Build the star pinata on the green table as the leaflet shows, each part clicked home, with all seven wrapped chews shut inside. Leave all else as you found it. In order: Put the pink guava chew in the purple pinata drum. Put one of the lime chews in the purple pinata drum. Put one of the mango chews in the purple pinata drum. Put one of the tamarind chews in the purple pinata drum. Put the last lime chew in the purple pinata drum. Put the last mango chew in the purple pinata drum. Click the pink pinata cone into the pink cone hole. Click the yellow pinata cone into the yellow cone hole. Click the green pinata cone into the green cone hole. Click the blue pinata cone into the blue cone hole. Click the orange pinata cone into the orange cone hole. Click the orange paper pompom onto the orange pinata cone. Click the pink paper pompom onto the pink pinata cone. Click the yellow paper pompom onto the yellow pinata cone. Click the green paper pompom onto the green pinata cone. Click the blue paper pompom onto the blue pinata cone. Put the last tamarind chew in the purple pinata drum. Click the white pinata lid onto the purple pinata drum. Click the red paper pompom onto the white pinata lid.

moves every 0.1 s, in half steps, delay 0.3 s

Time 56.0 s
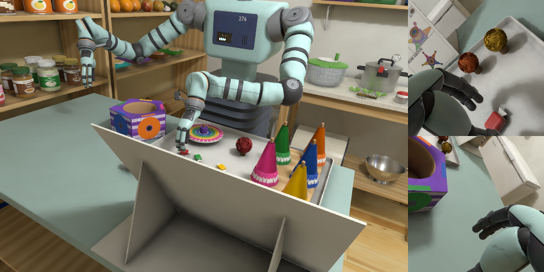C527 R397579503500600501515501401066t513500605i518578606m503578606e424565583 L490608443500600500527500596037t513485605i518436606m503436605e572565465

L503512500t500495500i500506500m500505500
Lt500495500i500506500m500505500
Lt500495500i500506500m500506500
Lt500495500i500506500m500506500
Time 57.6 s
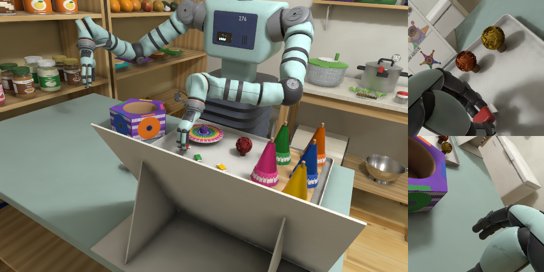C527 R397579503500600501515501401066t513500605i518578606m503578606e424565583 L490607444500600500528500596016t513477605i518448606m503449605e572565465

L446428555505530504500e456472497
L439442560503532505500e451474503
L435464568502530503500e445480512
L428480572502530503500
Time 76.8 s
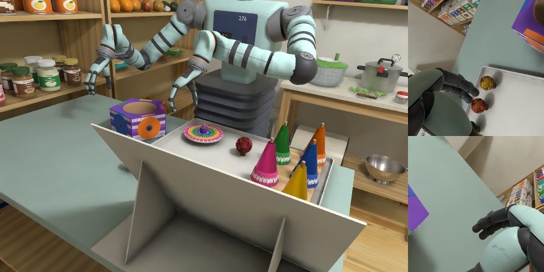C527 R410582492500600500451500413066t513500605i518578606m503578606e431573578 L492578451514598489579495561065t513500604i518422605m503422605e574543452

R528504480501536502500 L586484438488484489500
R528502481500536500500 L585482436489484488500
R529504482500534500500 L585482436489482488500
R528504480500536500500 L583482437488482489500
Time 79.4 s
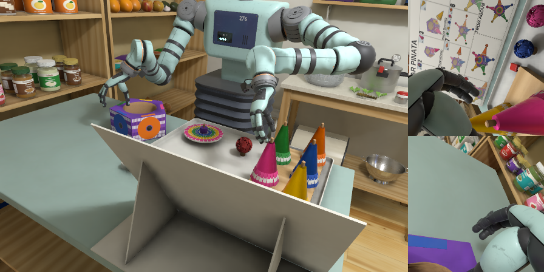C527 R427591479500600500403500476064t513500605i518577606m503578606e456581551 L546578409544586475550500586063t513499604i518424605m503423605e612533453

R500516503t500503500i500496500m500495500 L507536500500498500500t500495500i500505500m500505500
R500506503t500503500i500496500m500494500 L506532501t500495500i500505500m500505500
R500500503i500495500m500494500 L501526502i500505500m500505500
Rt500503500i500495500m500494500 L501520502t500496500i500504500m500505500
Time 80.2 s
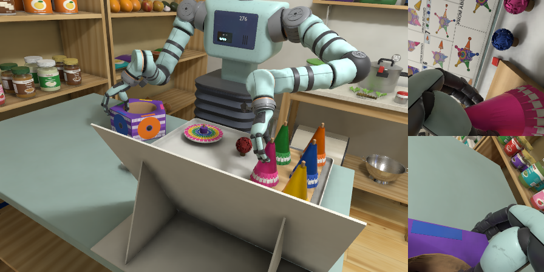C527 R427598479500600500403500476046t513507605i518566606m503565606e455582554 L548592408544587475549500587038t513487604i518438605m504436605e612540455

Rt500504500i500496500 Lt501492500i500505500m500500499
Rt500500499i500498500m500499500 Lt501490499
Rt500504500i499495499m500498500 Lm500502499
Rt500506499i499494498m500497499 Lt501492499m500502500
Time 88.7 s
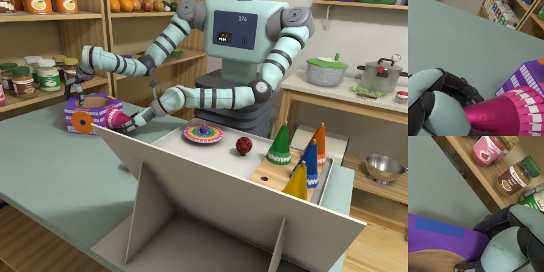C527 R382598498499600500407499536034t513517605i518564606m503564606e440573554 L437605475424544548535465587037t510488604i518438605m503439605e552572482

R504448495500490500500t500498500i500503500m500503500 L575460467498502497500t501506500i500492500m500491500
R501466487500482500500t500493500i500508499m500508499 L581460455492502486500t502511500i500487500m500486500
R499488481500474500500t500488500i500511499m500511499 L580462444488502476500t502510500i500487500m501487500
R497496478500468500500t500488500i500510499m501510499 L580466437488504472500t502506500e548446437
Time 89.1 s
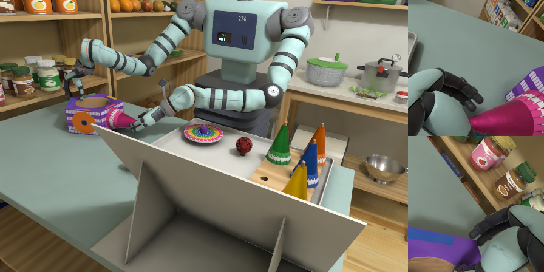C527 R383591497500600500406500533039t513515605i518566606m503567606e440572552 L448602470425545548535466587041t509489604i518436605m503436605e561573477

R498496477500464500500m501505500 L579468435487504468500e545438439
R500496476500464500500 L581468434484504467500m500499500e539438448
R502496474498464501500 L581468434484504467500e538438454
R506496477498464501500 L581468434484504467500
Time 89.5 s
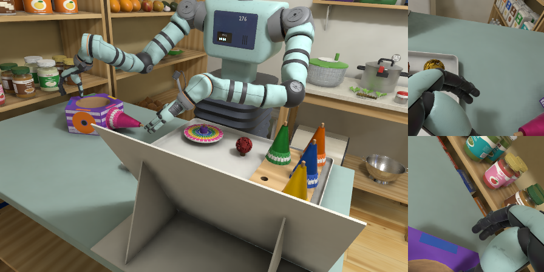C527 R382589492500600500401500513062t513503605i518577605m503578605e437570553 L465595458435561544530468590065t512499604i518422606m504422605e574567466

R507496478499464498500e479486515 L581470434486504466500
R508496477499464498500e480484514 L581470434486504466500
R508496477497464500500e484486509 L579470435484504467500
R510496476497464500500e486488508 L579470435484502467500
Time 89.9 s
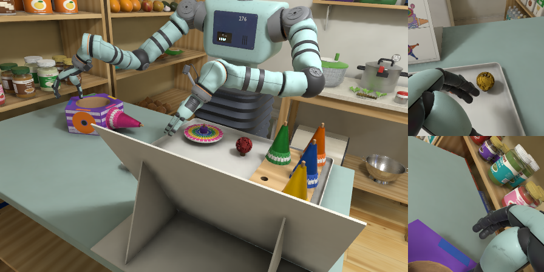C527 R383589487500600501401500485065t513501605i518579605m504579606e432568557 L483590443453580537525472593065t512500604i518422605m503422605e584554456

R511498478500464500500 L579470435484502467500
R513498481500464500500 L579472435484504467500
R519498482499466498500 L579472435486504466500
R519498485499466498500 L577472436486502466500
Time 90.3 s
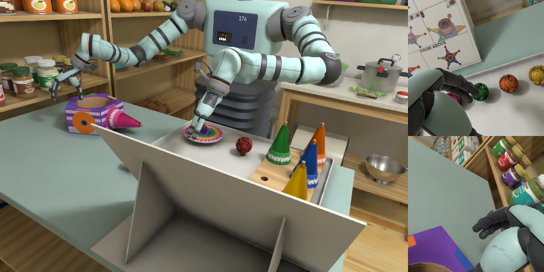C527 R384589481500600500409500459065t513501605i518579605m504579606e429565559 L501584428474593528520477595065t512500604i518422605m503422605e591542451

R518498487498468501500 L577472436484502467500
R516500489498472501500 L577472436484502467500
R515500490499478498500 L577472436484502467500
R511498492499482498500 L577474436483504468500
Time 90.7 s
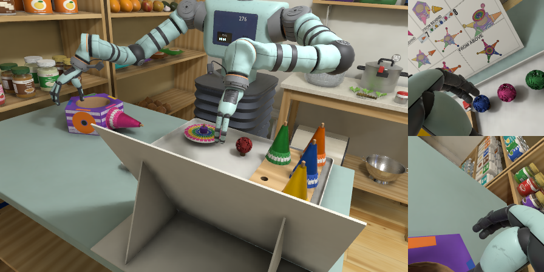C527 R388589477500600501423500436065t513501605i518579605m504579606e427563561 L518579413499599517518483597065t512500604i518422605m503422605e595533449

R508498494500486500500 L577476436483504468500
L578476438484502467500
L577476439484502467500
L572486442484502470500
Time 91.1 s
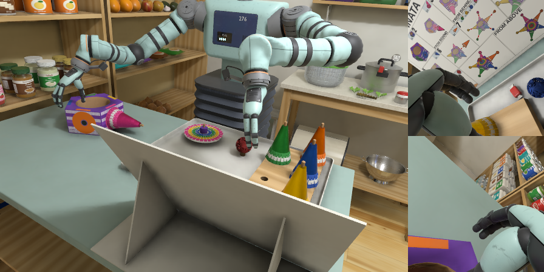C527 R390590474500600500434500425065t513501605i518579605m504579606e426563561 L536574398523597505517491598065t512500604i518422605m503422605e599527448

L565504450486502473500
L544524469491502484500
L521536488
L507526500
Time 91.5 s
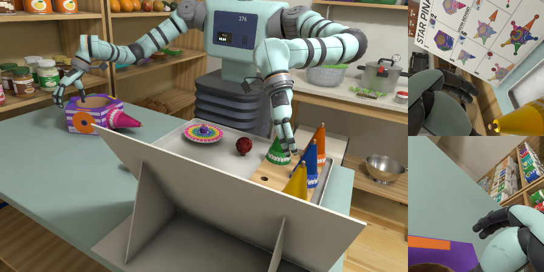C527 R391590474500600500435500424065t513501605i518579605m504579606e426563561 L553570384545589494517498599065t512500604i518422605m503422605e601525448

hold
L500498503499500498500
hold
hold
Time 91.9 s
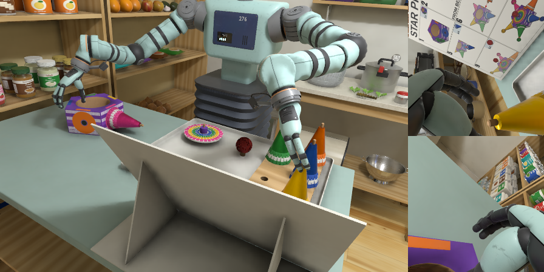C527 R391590474500600500435500424065t513501605i518579605m504579606e426563561 L558576380549587492518499598065t512500604i518422605m503422605e602528449

hold
hold
hold
L500496503
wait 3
R498508504t500503500i500495500m500495500 L502510503t500495500i500504500m500505500
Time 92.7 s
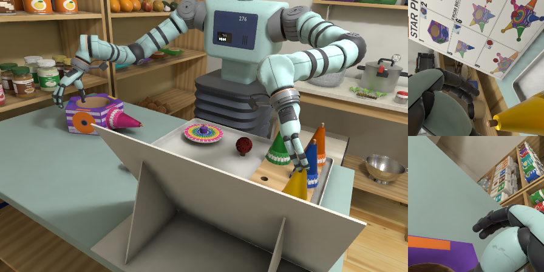C527 R391590474500600500435500424065t513501605i518579605m504579606e426563561 L558576380550586491518500598065t512500604i518422605m503422605e602528449

R493520505500498500500 L505522504498500501500
R495526503t500503500i500495500m500495500 L510532503t500495500i500504500m500505500
R498526501t500503500i500495500m500495500 L510536503t500495500i500504500m500505500
R500522503t500503500i500495500m500495500 L507538503t500495500i500505500m500505500
R501516502t500503500i500495500m500495500 L507538503t500495500i500505500m500505500
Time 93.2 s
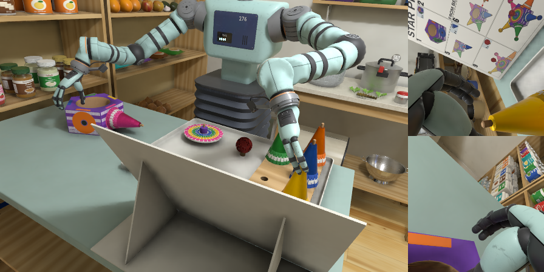C527 R390592474500600500436500423060t513502605i518575605m504575606e427563562 L558579380549586491518500598059t512496604i518425605m504425605e602529449

R501508502t500503500i500495500m500495500 L505532504t500496500i500505500m500505500
Rt500503500i500495500m500495500 L504526502t500496500i500505500m500505500
Rt500503500i500495500m500494500 L502520503t500496500i500505500m500505500
Rt500504500i500495500m500494500 L501512502t500496500i500505500m500505500e493502500
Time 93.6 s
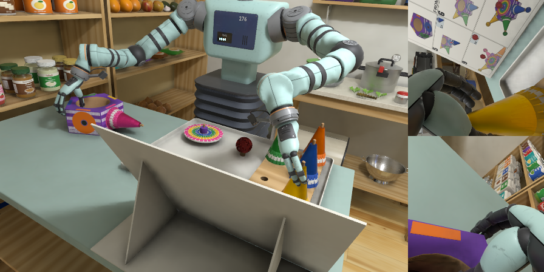C527 R389598474500600500436500423051t513506605i518569605m504570606e428565562 L559588380549587491518500598048t512491604i518430605m504431605e602533450

Ri499500500m500499500 L501506502t500496500i500505500m500505500
Rt500504500i500501500 Lt500501500i499500500m500505500
Rt500505500i500502500 Lt501496500i500502500m500501500
Lt502492499i500504499m500501499
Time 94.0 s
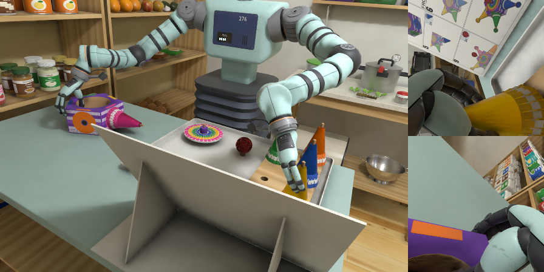C527 R389598474500600500436500423041t513509605i518563605m504563606e428565562 L560593380549587491518500598038t512487604i518436605m504437605e601535450

Rt500501500i500499500m500499500
Rt500504499i500496499m500497499 Lt501492499i500505499m500503499
L501498502
Rt500505499i500497500m500497499
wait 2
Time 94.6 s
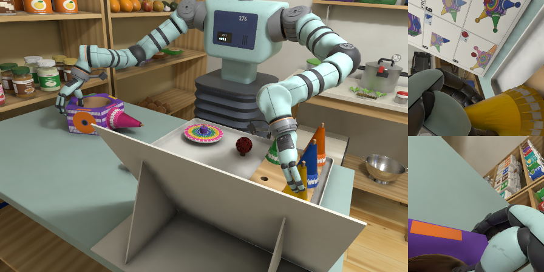C527 R389598475500600500436500423037t513513604i518563605m504563605e428565562 L560593381549587491518500598036t512487604i518437605m503438605e601535450

Rt501505500
R503494500
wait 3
R499496506500508500500i499497499 L501488502
R492496510500516500500t500506499 L501478502
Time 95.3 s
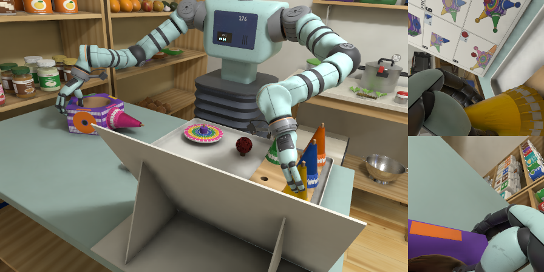C527 R389598474500600500436500423036t513514605i518563605m504563605e428565562 L560593381549587491518500598036t512487604i518437605m503439605e601535450

R489496515500526500500t501506499 L501464502
R487496519500534500500i500496500 L499454506
R486496522498536501500t502507499m500497500 L490448514500498503500
R489496522498536501500 L476448524502498506500
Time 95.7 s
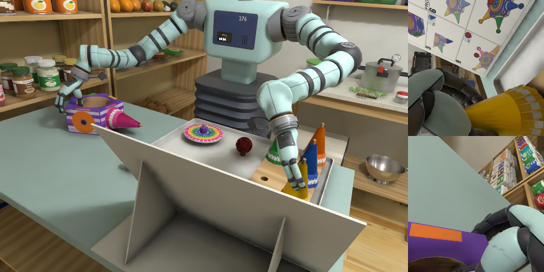C527 R388598475500600500430500429036t512514605i518563605m504563605e428565562 L560591380549587491518500598036t512487604i518437605m503439605e602534450

R490496524500538500500 L455460544505498511500
R490498524502538499500t503507499m500497499 L436476559509498516500
R493498525500538500500 L429486567510498522500e482496495
R496496525501536502500 L428492568513498525500e482498495
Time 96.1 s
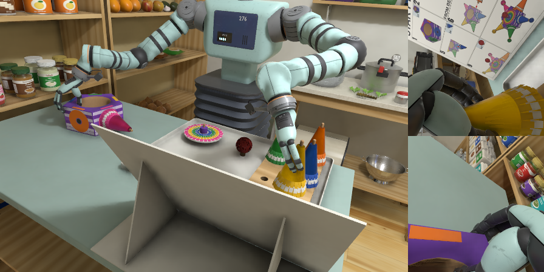C527 R385598480500600499413500450036t512514604i518563605m503562606e430567562 L555581384546588492517500599036t512487604i518437605m503439605e603530449

R496496525501536502500 L429496569514496527500e481504497
R498496526500538500500 L427498570513496530500
R500496527500538500500 L426496569513498530500
R501496526503536500500 L426498569513498530500
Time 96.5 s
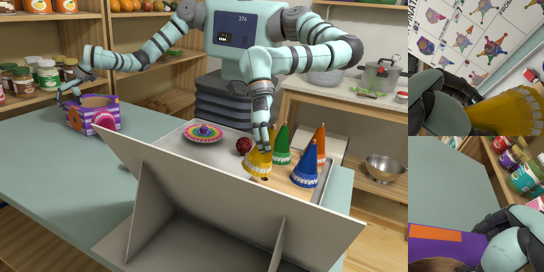C527 R383598485500600499403500477035t512514604i518563606m503562605e432569560 L539579399531595500516495599036t512487604i518437605m503439605e601529449

R504496527503536500500e513502481 L428498568513496530500
R504496527500538500500 L429498569515496529500
R507498527500538500500 L431498568513496530500
R508498526502536499500 L431500568513498530500
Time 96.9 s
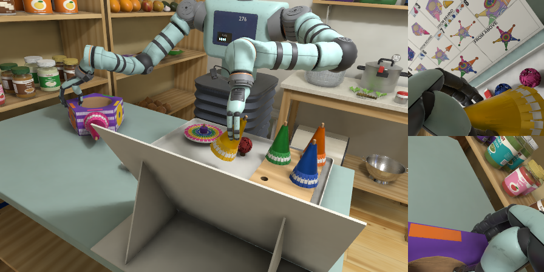C527 R383598491500600500400500505035t513514604i518563606m503562605e436572557 L522579414509599510516489598036t512487604i518437605m503439605e597531448

R509496520502528499500 L429500569513498530500
R508498514501520502500 L428500568513496530500
R503498508501512502500 L429504567515496531500
L433512564514498534500
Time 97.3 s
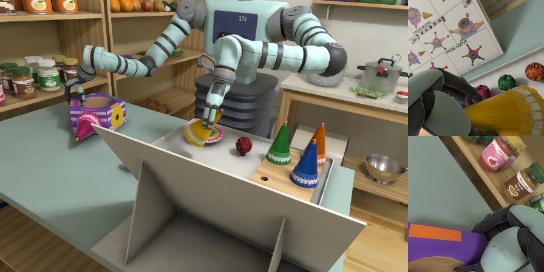C527 R384598496500600499405500532035t513514604i518563606m503562605e441574553 L506579429487597520516482597036t512487604i518437605m503439605e591535449

L436518562514498534500
L441524558514496534500
L446528555514496534500
L449532553514496534500
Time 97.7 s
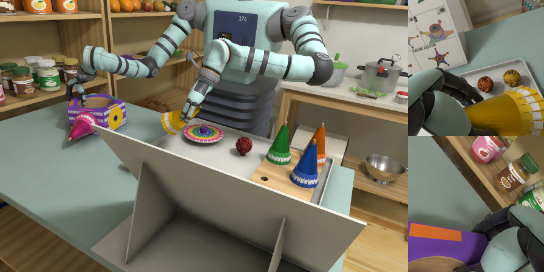C527 R384598497499600500408500538035t513514604i518563606m503562605e443574552 L489581444464589529519476595036t512487604i518437605m503439605e585543451

L450536550514496534500
L451538549514498534500
L451538549513498532500
L451538549513496532500
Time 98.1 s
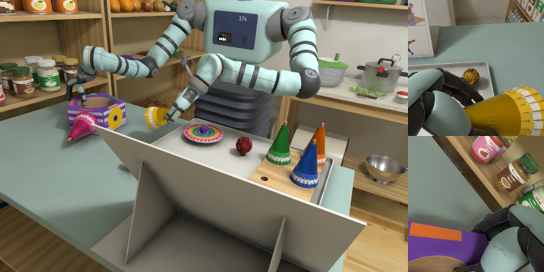C527 R384598497499600500408500538035t513514604i518563606m503562605e443574552 L476588456443573537523470593036t512487604i518437605m503439605e581556457

L447540547512496531500
L445544543511496526500
L449542536507498517500e461528545
L456536524e457512530
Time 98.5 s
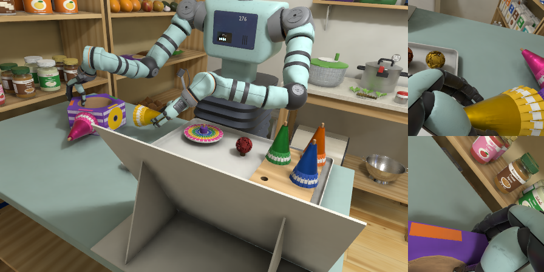C527 R384598497499600500408500538035t513514604i518563606m503562605e443574551 L464596467427553543529466590036t512487604i518437605m503439605e577569467

L464524515500498503500e462504522
L474514511e470502513
L487504506e483500507
hold
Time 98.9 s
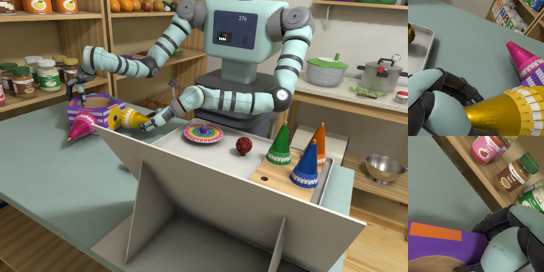C527 R384598498499600500408500538035t513514604i518563606m503562605e443574551 L452604474421543545531465588036t512487604i518437605m503439605e569576477

hold
hold
hold
hold
hold
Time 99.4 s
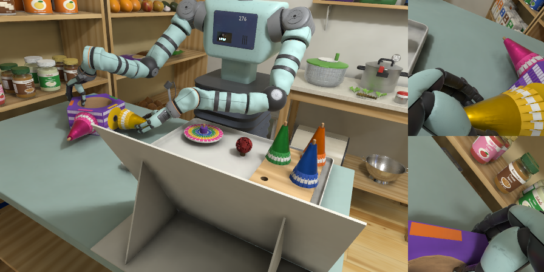C527 R384598498500600500408500538035t513514604i518563606m503562605e443574551 L449605475421543544531466589036t512487604i518437605m503439605e565576479

L503498498
hold
L503496500
hold
R504496502
L499498498500502500500
L492498496500506500500
L489496495500506500500
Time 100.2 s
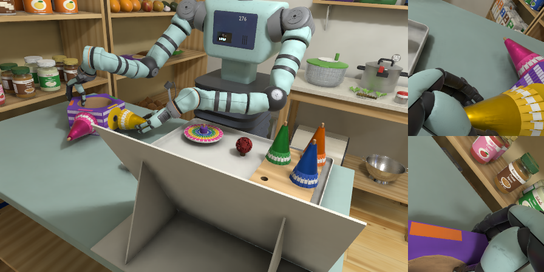C527 R384598498500600500408500538035t513514604i518563606m503562605e443574551 L449605474421543544531466589036t512487604i518437605m503439605e565576479

L491496494500506500500
L492496499
L493496500
L495496503
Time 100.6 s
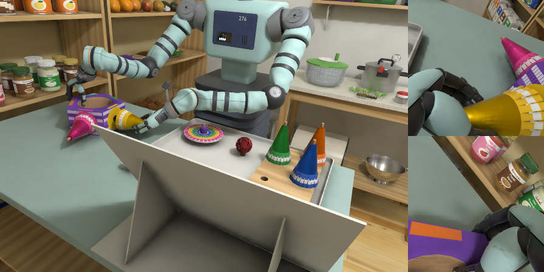C527 R384598498500600500408500538035t513514604i518563606m503562605e443574552 L447605473423543547534465588036t512487604i518437605m503439605e563574477

L495496503
L493498505
L493498505
L495496503
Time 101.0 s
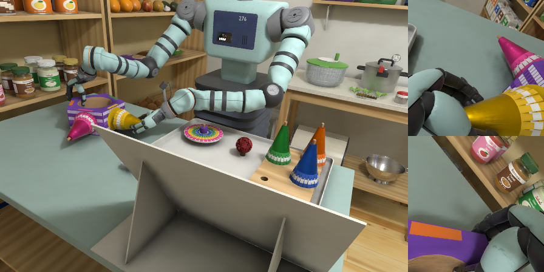C527 R384598498500600500408500538035t513514604i518563606m503562605e443574552 L445605474423543548535465587036t512487604i518437605m503439605e561573477

hold
L501496502
hold
hold
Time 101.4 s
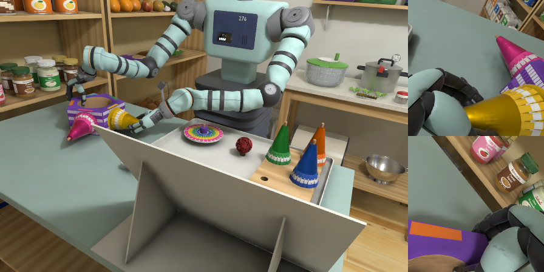C527 R384598498500600500408500538035t513514604i518563606m503562605e443574552 L443606474423543548535465587036t512487604i518437605m503439605e559572478

Rt501510499i499493499 L495496503t501488498i499507499m501504499
Rt501514498i499491498m501496499 L486496508t501485497i499509498m501505499
Ri499490498 L484496509t501484497i499510498
Rt502515497i499489497m501494499 L484496509
Ri499489498 L482496510
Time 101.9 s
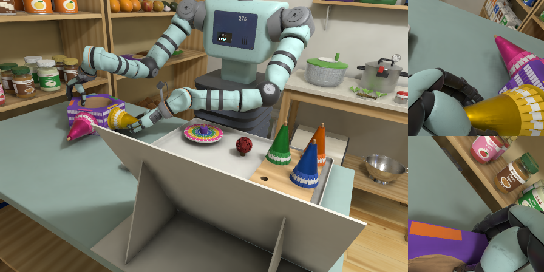C527 R384598498500600500408500538035t513515604i518562606m503562605e443574552 L442605475423543548535466587036t512486604i518437605m504439605e558572478

Rt502513498 L481496511
Rt501511498m500491498 L482496513
L482496513
Rt501508498m501488497
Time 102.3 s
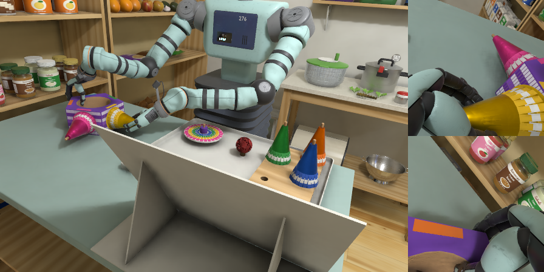C527 R384598498499600500408499538034t513518604i518565606m504565606e443574552 L439606476423543547535465587036t511486604i517438605m504438605e555571479

hold
Rt501507499
Rm501488497
Rt501505499i498488498m501491498 L492498510t503488499i500507499m500504499
Rt500502500i499496500m500497500 L503498508t501496500i500502500m500501500
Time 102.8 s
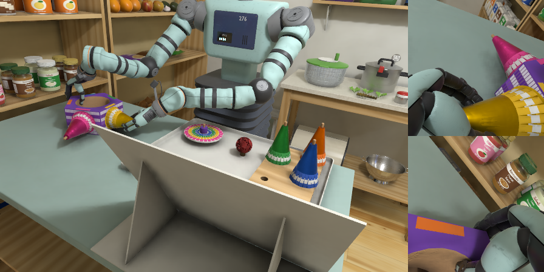C527 R383598498499600501408499539034t513520604i519567606m503567606e442574552 L437605476423544547534466587036t510487604i517438605m504438605e552570480

R509494496t500499500i500501500m500501500 L514498502t500501500i500499500m500499500
R508482497 L527494496i500499500m500499500
R506466498499498498500t500498500i500501500m500501500 L540488487t499502500i500498500m500498500e536500475
R505452497499496498500t500498500i500502500m500502500 L557476480499500498500t500503500i500497500m500496500
R503450493500490500500t500493500i500506500m500505500 L570464475498502497500t501508500i500491500m500489500
